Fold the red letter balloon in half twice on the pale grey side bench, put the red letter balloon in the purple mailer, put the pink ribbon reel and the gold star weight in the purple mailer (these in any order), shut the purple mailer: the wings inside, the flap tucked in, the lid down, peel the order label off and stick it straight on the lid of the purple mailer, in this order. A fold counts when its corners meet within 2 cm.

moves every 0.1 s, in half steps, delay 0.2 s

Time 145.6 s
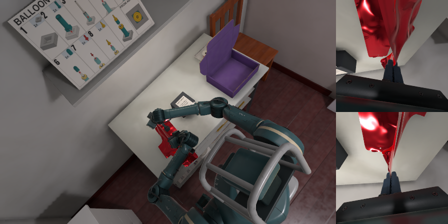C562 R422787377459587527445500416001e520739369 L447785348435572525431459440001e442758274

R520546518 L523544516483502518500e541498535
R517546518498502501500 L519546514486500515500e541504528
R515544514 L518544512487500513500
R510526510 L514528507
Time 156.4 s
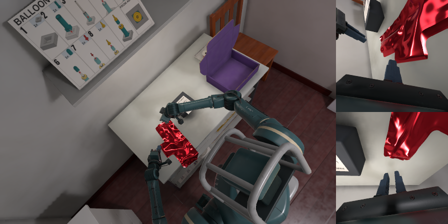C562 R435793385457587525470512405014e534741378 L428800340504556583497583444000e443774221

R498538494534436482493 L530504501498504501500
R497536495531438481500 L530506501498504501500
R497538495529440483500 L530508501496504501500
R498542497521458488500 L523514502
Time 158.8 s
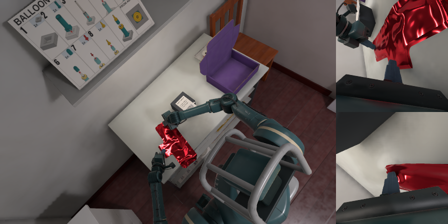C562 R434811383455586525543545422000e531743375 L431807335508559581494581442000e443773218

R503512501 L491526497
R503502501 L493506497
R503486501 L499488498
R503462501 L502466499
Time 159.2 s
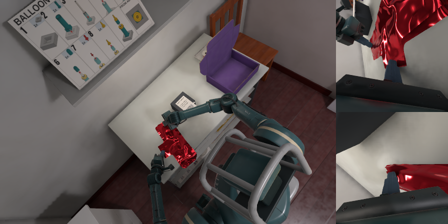C562 R434811383456586525543545422000e531743375 L430810334508558581494581442000e443773217

R500438500 L501446502
R500420500 L496440498
R500412500 L492442496
R502424499 L491452494
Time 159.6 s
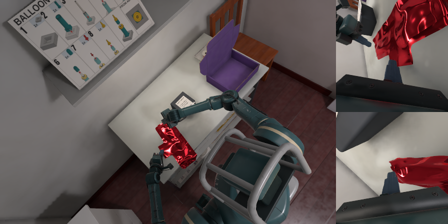C562 R435800383456586525543544422000e532738378 L430801334508559581494581442000e441772217

R500446500 L494464494
R500472500 L496482498
hold
L500500500
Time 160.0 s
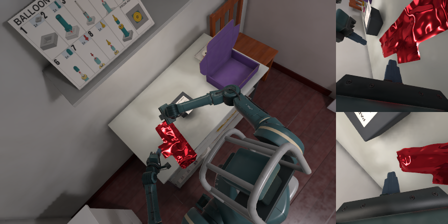C562 R435787383456586525543544422000e533732381 L428793333508559581494581441000e438769216

hold
B499500500
B491502501
B476505502
B461508503
B454510504
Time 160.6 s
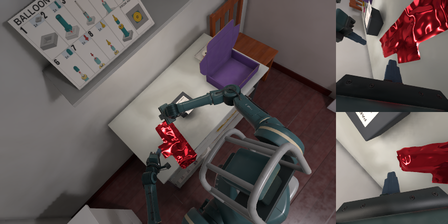C562 R436788381456587524544544421000e535732377 L429794331508559580494581441000e441769212

B456509504
B467507503
B484503501
hold
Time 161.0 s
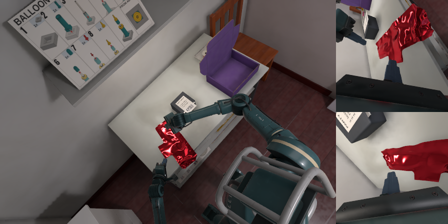C562 R445787364456586524544544422000e544732362 L440793314507559581495581442000e452769196

hold
hold
hold
hold
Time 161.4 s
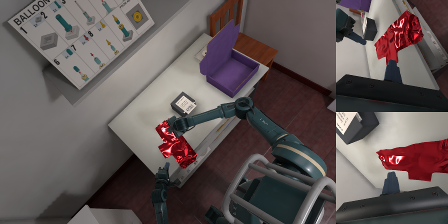C562 R446788363456586524544544422000e545732362 L441793313507559581495581441000e452769196

hold
R503500491487492499500 L501500497499496496500
R507500481473482499510 L501498494498494489500
R511502471460472501508 L501498494498494487500
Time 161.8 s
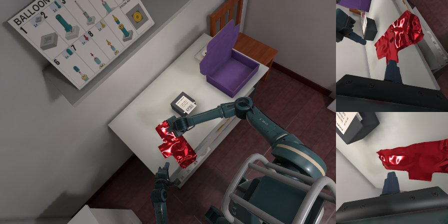C562 R447787362456587520546541422000e545733362 L441793313506559581497581441000e452769195

R515500461446466503508 L500498493498492487500
R516496456438464505500 L500498490498488482500
R516492453436466509507 L501496487497486478500
R516490453436472512500 L501496487498486475500
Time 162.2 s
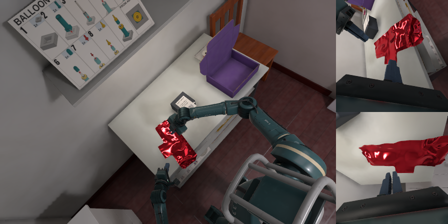C562 R450787354455586478564514424008e549736363 L441793311508559580509580440000e453770194

R516488453432478514505 L503496486498486475500
R519488453431486515500 L503496486498486475500
R519486453432494517505 L503496486498486475500
R519486456431504515500 L503496486498484475500
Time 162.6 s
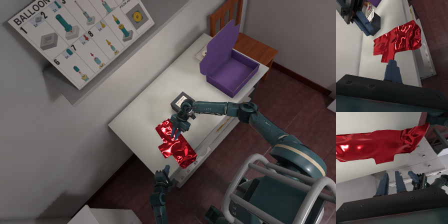C562 R453785344454560434575486435018e550746359 L441792308510559580530575441000e455770192

R519488456430512511505 L501496487498484475500
R520490458435520503500 L501494487498486475500
R519492460441528492506 L502494484496486476500
R521500459449532474500 L502494484496484476500
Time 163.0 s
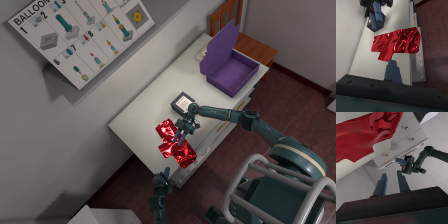C562 R457782335445519419572461442028e557759353 L442791305512558581549567445000e456771190

R524506460458532459507 L502496484498484475500
R524512457459532450500 L502496484498486475500
R525516459461532449505 L502494484498486475500
R523516463463536453500 L503494486498486475500
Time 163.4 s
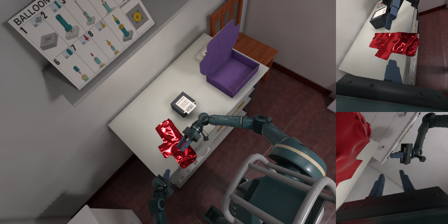C562 R462783327430510430542427447041e574766352 L442790302513557581567555450000e458771187

R520518465464542454505 L502494484498486475500
R517516472470542462500 L502496484497486478500
R514514478475540471500 L501496487497488481500
R511512481477540477505 L502496489498490482500
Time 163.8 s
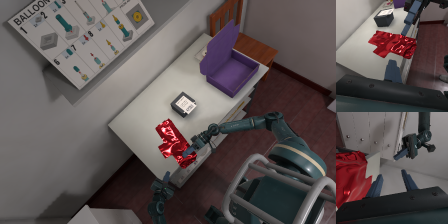C562 R467786319417520448502408461051e586762356 L443788299514556581580542457000e460771184

R509508484479538483500 L500496490499492484500
R510508490481536486500 L500498490498492487500
R513514491481536486504 L500496490498490487500
R514518485477542487500 L502496489498490482500
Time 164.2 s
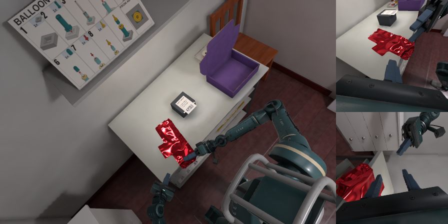C562 R469788316409526469480404479056e581747366 L443788296515556582587531462000e461771182

R517518482472552487505 L503494486497488478500
R521522478468560488500 L502494482498486475500
R521520478467562494503 L502494482498486475500
R521526478471558500500 L502494484498486479500
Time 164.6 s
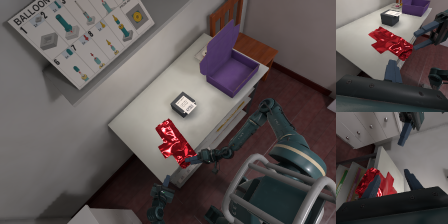C562 R473792312405532497468406508065e576751363 L444786293516554582594517470000e462771180

R519538482479550505500 L501496487499490484500
R514546488490532507500 L500496490498492487500
R509548492500514507500 L500498490498494487500
R504536495505504504500e498516482 L501498494499496491500
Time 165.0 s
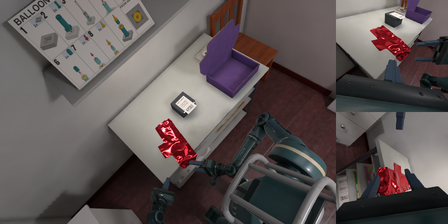C562 R477799308409532525477408533068e575767351 L444785290516553583598504478000e464770177

hold
L500500500
hold
hold
